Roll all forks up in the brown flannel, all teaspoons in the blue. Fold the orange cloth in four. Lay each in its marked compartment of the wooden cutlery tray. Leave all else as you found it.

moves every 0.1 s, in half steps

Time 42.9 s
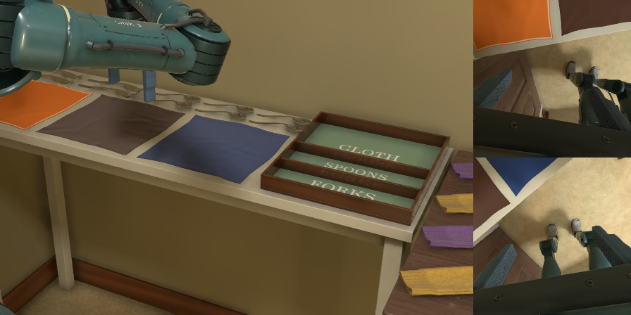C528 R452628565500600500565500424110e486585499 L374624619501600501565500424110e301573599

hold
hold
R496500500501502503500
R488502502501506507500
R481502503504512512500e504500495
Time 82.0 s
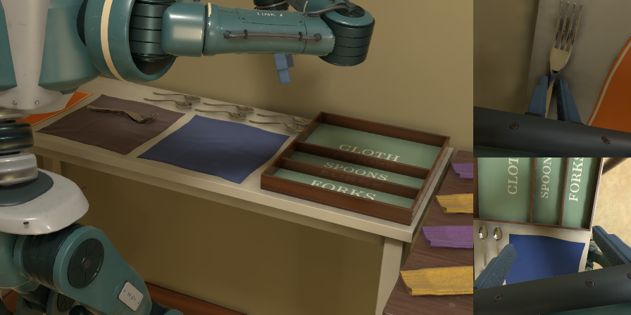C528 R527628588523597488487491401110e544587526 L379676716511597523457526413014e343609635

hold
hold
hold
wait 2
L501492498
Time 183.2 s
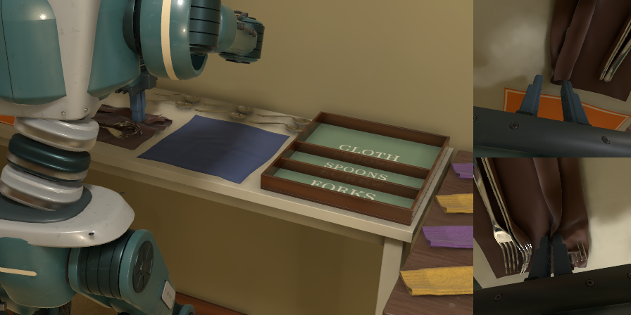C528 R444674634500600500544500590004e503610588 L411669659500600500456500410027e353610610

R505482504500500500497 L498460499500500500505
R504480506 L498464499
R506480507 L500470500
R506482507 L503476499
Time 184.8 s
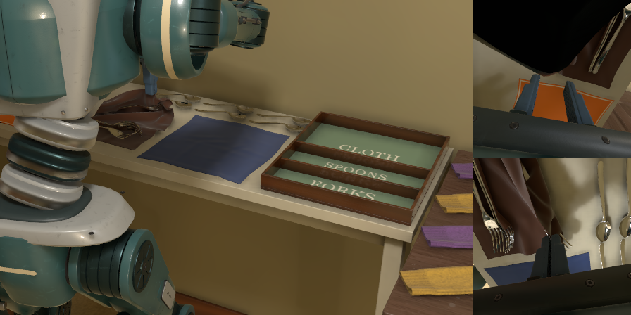C528 R451661643500600500544500590002e505603590 L415653660500600500456500410035e355602613

hold
hold
hold
L500506494503500499503
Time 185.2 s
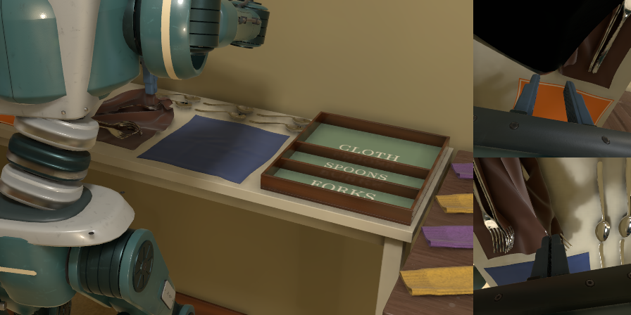C528 R451661643500600500544500590002e505603590 L415653660500600500456500410035e355602613

L502514486508500497500
L502522475514500493500
L503528467516500492500
L504534463517500490500
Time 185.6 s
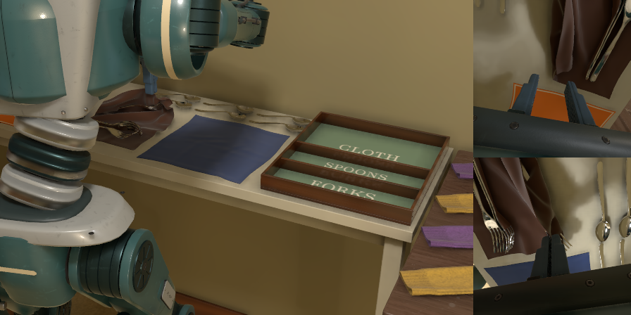C528 R451661643500600500544500590002e505603590 L415657655504599509457510411038e348606610

L504536463520500489504
L503534471517500490500
L504530480514500493500
L505528489510500496500
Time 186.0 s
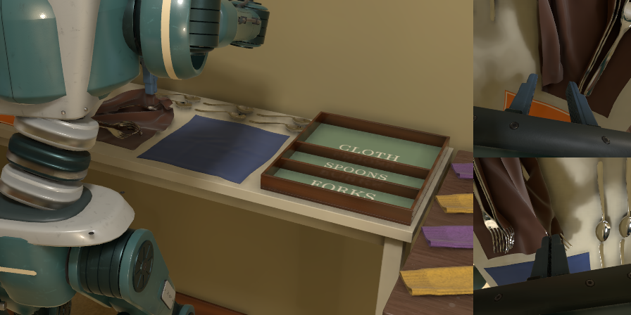C528 R451661643500600500544500590002e505603590 L416665648511597523458526413042e341612605

L502526496508500497500
L501526503508500497500
L503526503506500496500
L503524503506500496500
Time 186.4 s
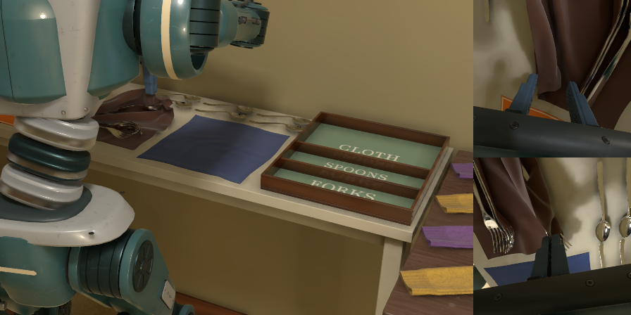C528 R451661643500600500544500590002e505603590 L417671649514595528459532415042e340615603

L503520503505500498500
L503516503
L503514503503500499497
L502510505
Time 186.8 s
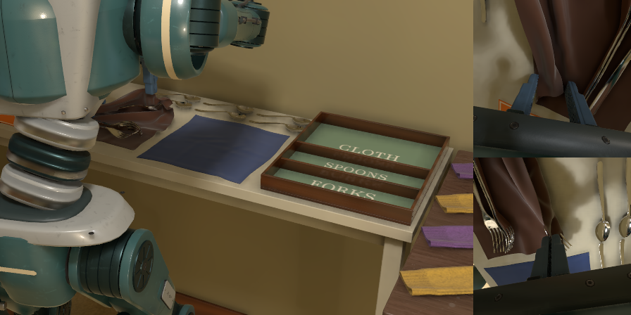C528 R451661643500600500544500590002e505603590 L417675649515594531459534415039e340617602

L502506505500500500497
L504502506
L501504507500500500497
L502504505
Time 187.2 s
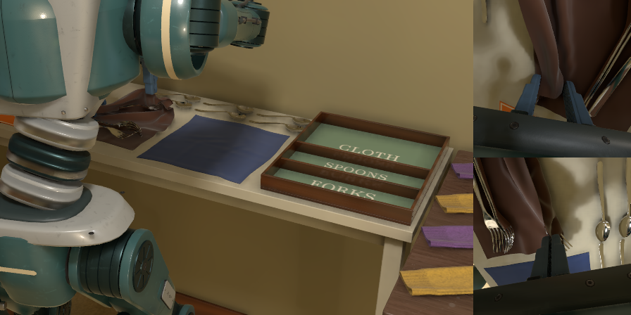C528 R451661643500600500544500590002e505603590 L418675651515594531459534415034e341617603

L501504503500500500497
L501504503
L501502503500500500497
hold
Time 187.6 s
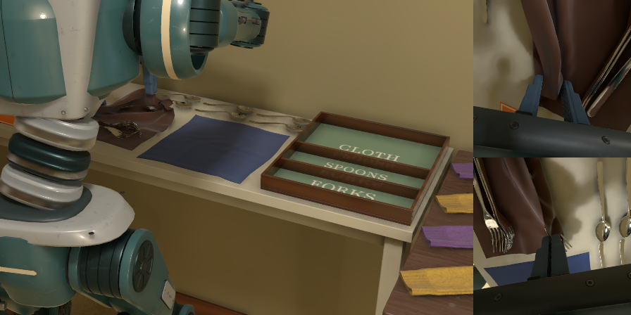C528 R451661643500600500544500590002e505603590 L418675651515594531459534415028e342617603

L500502500500500500497
hold
L500500500500500500497
hold
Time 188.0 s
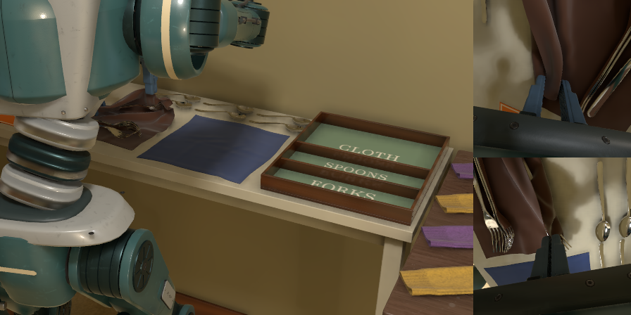C528 R451661643500600500544500590002e505603590 L418676651515594530459534415022e342617603

L500500500501500498497
hold
L500500500500500500497
hold
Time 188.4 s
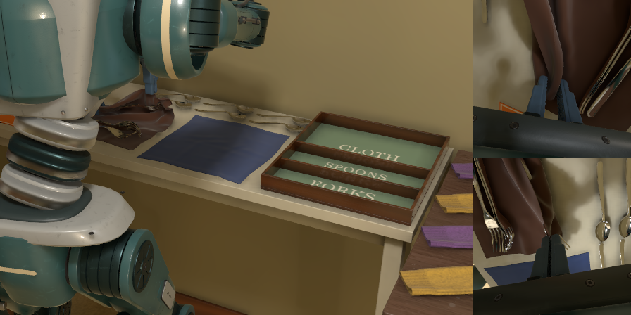C528 R451661643500600500544500590002e505603590 L418676651515594531459534415016e341617603

L500500500500500500497
hold
L500500500500500500497
hold
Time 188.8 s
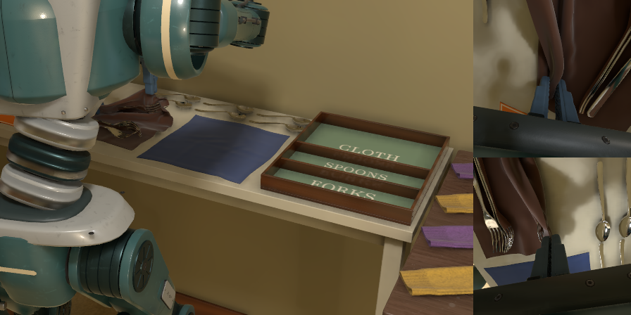C528 R451661643500600500544500590002e505603590 L418676651515594531459534415010e341617603

L500500500500500500497
hold
hold
hold
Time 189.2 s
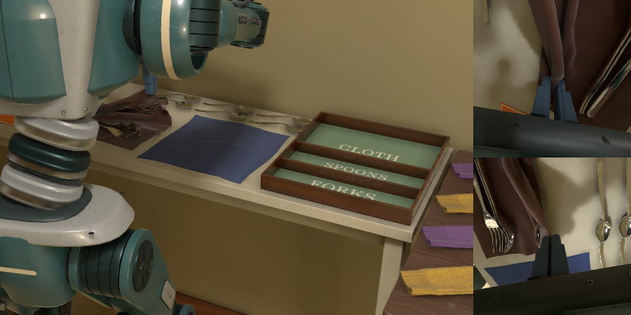C528 R451661643500600500544500590002e505603590 L418675651515594531459534415007e341617603

hold
hold
hold
L500498500499502502500
R501500503 L499492502
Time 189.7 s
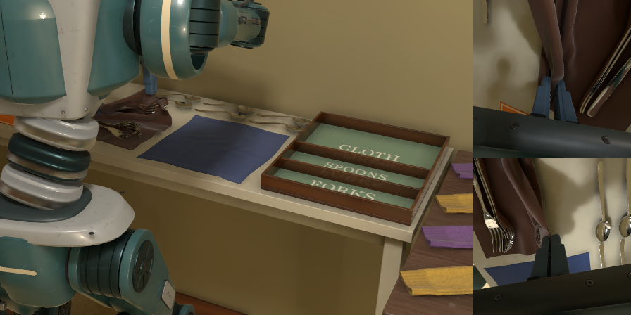C528 R451661643500600500544500590002e505603590 L418675651515594530459534415007e341617603

L500486504497500503500
R502502505 L501482507495500502500
R502502505 L501478509492500503500
R502504505 L500476511492500503500
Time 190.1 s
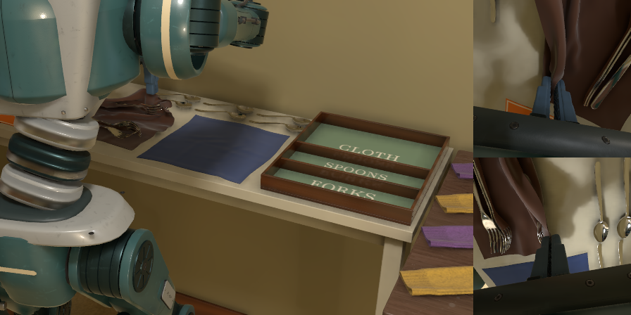C528 R451661644500600500544500590002e505603590 L418671653513596526459529414007e343615605

R504504506 L500478511492502503500
R503504508 L499480513491502505500
R503504508 L501484513491500505500
R503504508 L502490512491500505500
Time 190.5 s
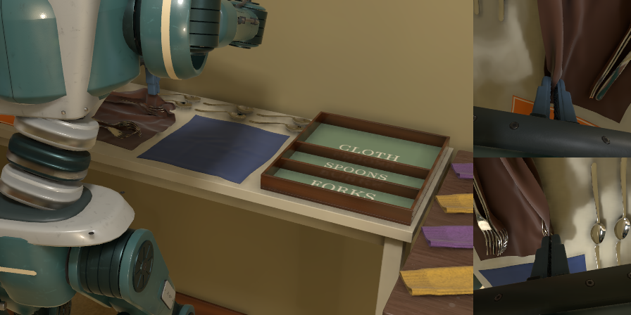C528 R452662645500600500544500590002e504603591 L418667656510598520457522412007e346612607

R503504508 L503496514491500505500
R504506510 L503500519491500505500
R506508511 L504500521490500504500
R505510513 L505502524489500506500
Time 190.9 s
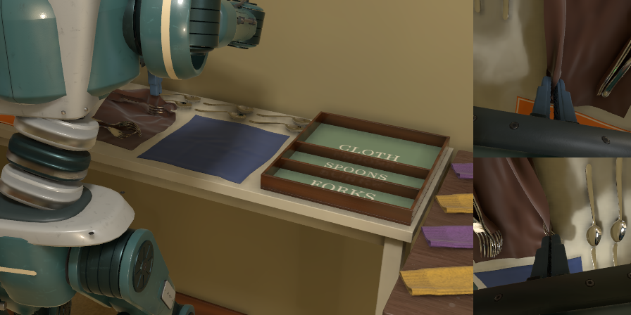C528 R453664648500600500544500590002e503603591 L419667659506599512456513411007e352611610

R505510515 L507502525489500506500
R507510516 L506502526489500506500
R505508513 L505502526489500506500
R504508510 L504502521490500504500
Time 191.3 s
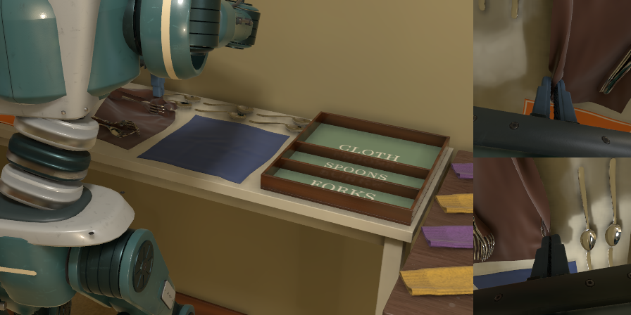C528 R454666651500600500544500590002e501604591 L420668665501600503456503410007e362608613

R503506508 L505502515494500504500
R501504507 L503502510
L502500505500500500500
hold
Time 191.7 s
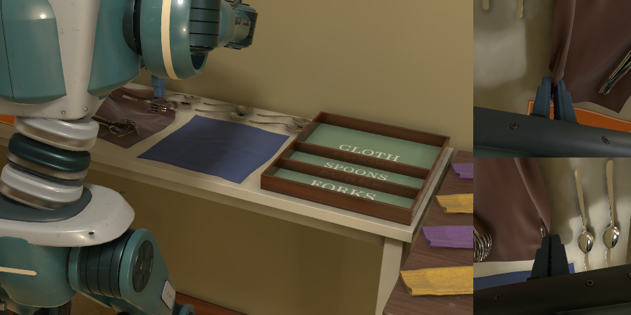C528 R455667652500600500544500590002e499604592 L421668667500600500456500410007e367607613

hold
R502500501
hold
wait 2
L499504502
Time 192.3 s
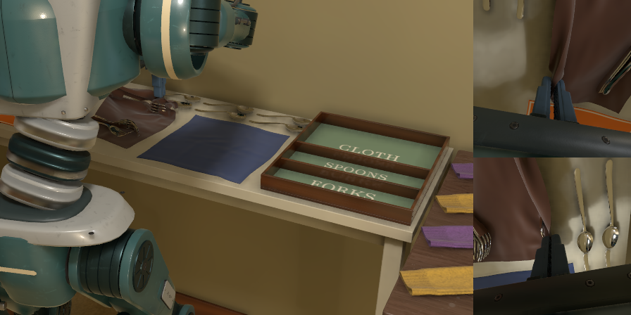C528 R455667652500600500544500590002e499604592 L421668667500600501456501410007e367607613

R501502503 L499510502
R502506505 L501516503
R504508506 L502520505
R504508506 L502520505
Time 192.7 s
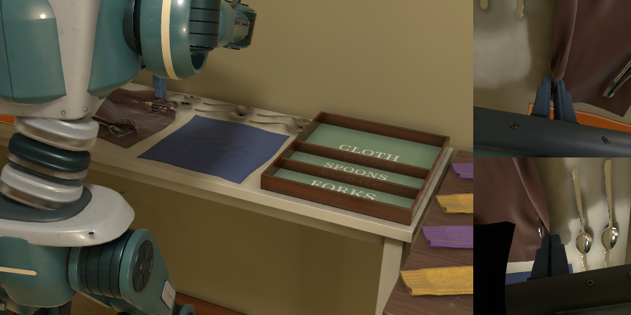C528 R456668653500600500544500590002e499604592 L421671667500600501456501410006e369608613

R501506507 L503520503
R502504505 L503518503
R501504503 L501512503499500502507
R501502503
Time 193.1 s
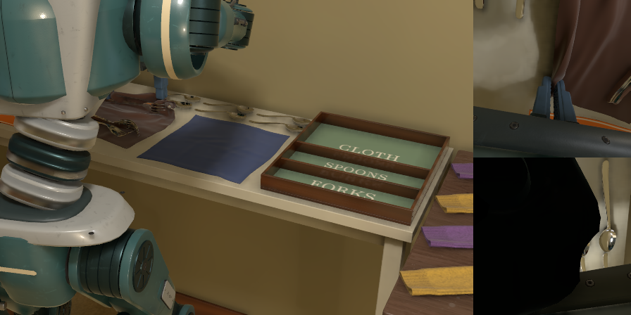C528 R456669654500600500544500590002e498605592 L421675668500600500456500410010e371609613

L500502500
hold
L500500500500500500514
hold
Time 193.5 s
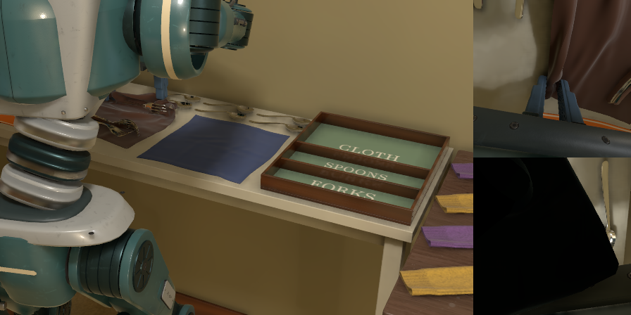C528 R456669654500600500544500590002e497604592 L421675668500600500456500410022e372609613

hold
hold
L500500500500500500503
L500494500
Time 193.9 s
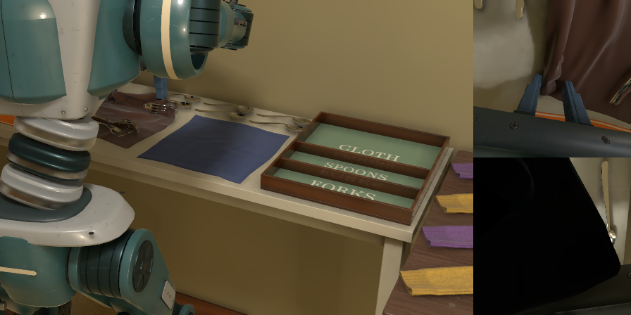C528 R456669654500600500544500590002e497604592 L421675668500600500456500410031e372609613

L500486500
L500476500
L500468500500500500505
L500462500e488480508
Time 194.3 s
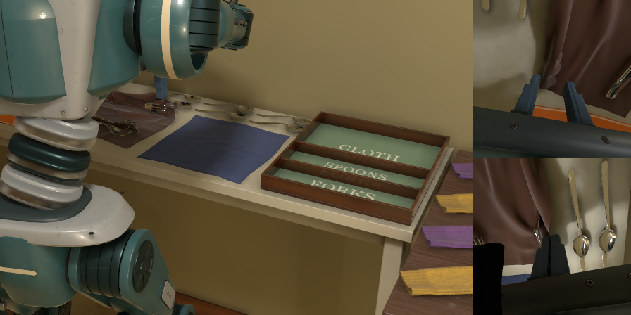C528 R456669654500600500544500590002e497604592 L421670668500600500456500410035e370608613

L499460502e489480506
L499462502e493482506
L500464500498500499504e494484504
L501474498e493488501
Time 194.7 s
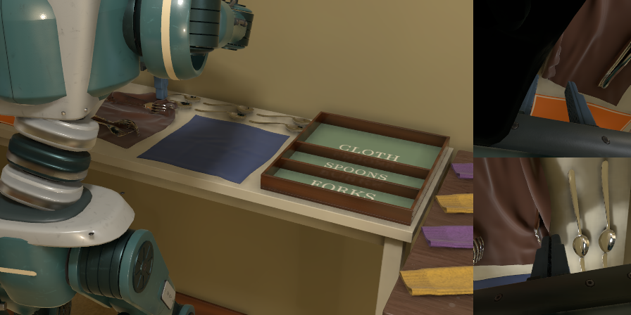C528 R456669654500600500544500590002e498605592 L421661668500600500456500410039e368604615

L500482500
hold
hold
hold
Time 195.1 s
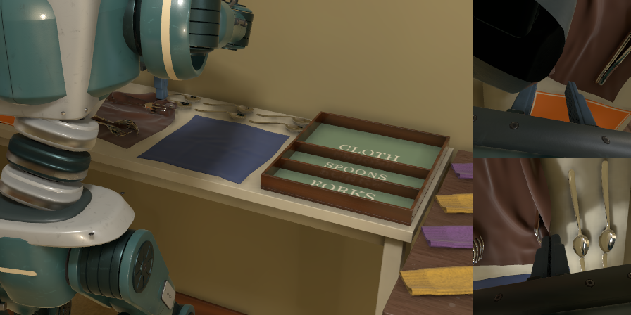C528 R456669654500600500544500590002e498605592 L421659668500600500456500410039e368602615

L499512502
L496524505
L494538508
L494546510
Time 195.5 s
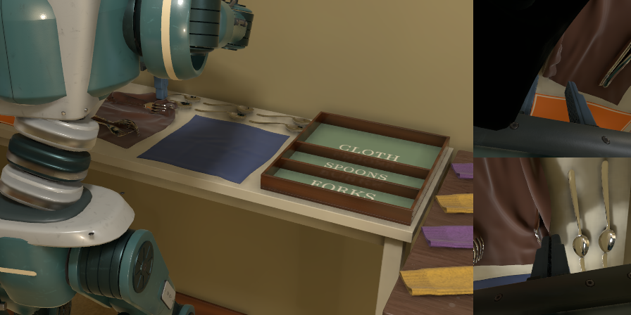C528 R456669654500600500544500590002e497605592 L420664669500600499456500410039e369604614

L495548511
L496542509
L498534504
L498526499
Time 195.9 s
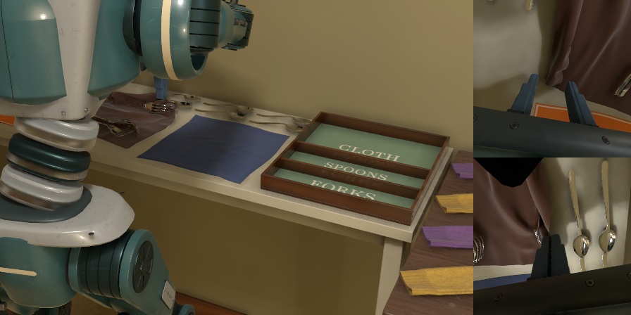C528 R456669654500600500544500590002e497605592 L420673671500600499456499410039e373608613

L500518500
L499512502
L500506500
hold
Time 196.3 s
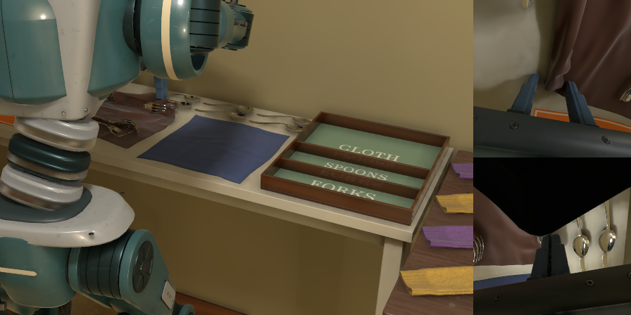C528 R456669654500600500544500590002e497605592 L419676671500600500456500410039e374609613

L500500500500500500497
hold
hold
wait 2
L500500500500500500497
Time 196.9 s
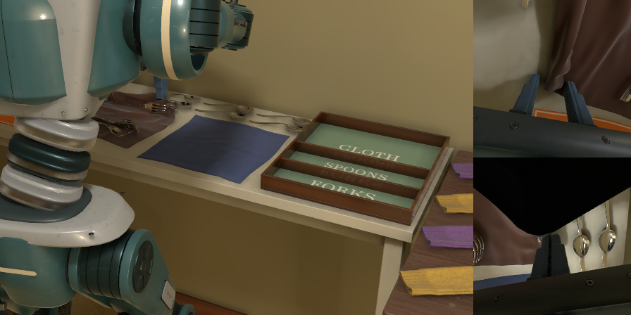C528 R456669654500600500544500590002e497605592 L419676671500600500456500410036e374609613

hold
L500500500500498500497
hold
L500500500500500500496
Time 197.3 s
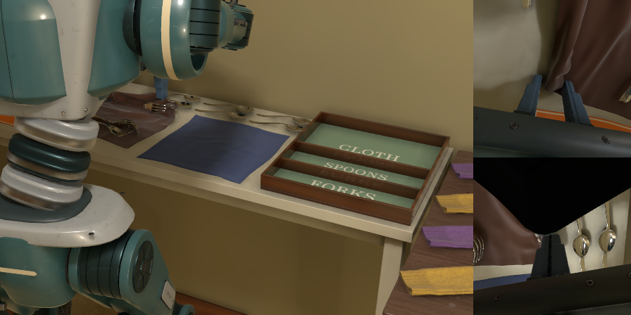C528 R456669654500600500544500590002e497605592 L419676671500600500457500410030e374609613

hold
L500500500500500500497
hold
L500500500500500500497
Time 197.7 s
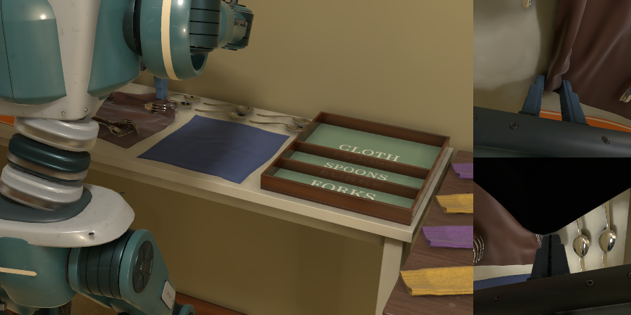C528 R456669654500600500544500590002e497605592 L419676671500600500456500410023e374609613

hold
L500500500500500500497
hold
hold
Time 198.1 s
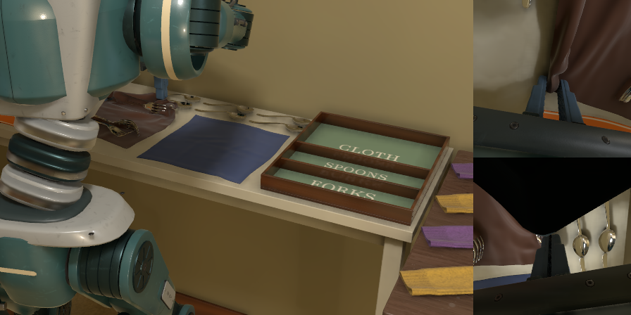C528 R456669654500600500544500590002e497605592 L419676671500600500456500410018e374609613

L500500500500500500497
hold
L500500500500500500497
hold
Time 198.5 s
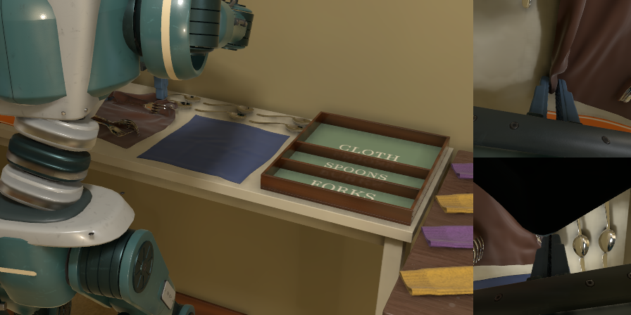C528 R456669654500600500544500590002e497605592 L419676671500600500456500410012e374609613

L500500500500500500497
hold
L500500500500500500497
hold
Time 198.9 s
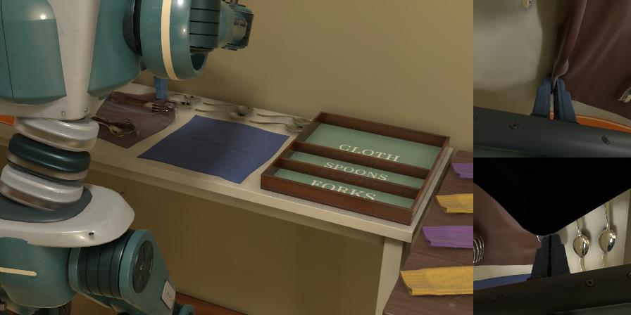C528 R456669654500600500544500590002e497605592 L419676671500600500456500410005e374609613

L500502500502500501503
L500502500502500501497
L500500500500500500497
L500500500
